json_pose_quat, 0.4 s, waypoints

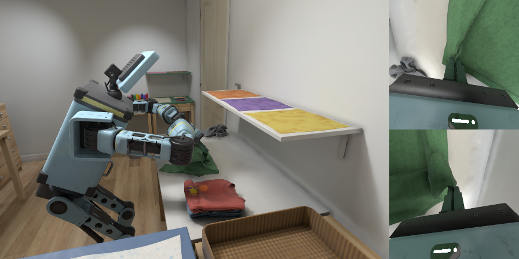R 570 -89 95, 68 -10 -73, 73 17 66, 3. L 586 198 29, 53 0 -85, -85 -1 -53, 3. Base. Camera 238 -1144 598, 24 92 -33, 97 -25 -1
{"right": {"position": [0.570, -0.089, 0.095], "rotation": [0.311, 0.611, 0.700, 0.199], "gripper": 0.003}, "left": {"position": [0.586, 0.198, 0.029], "rotation": [0.195, -0.682, 0.677, -0.196], "gripper": 0.003}, "base": [0.000, 0.000, 0.000]}

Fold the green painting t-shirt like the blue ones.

{"right": {"position": [0.598, -0.091, 0.119], "rotation": [0.301, 0.614, 0.703, 0.193], "gripper": 0.004}, "left": {"gripper": 0.004}}
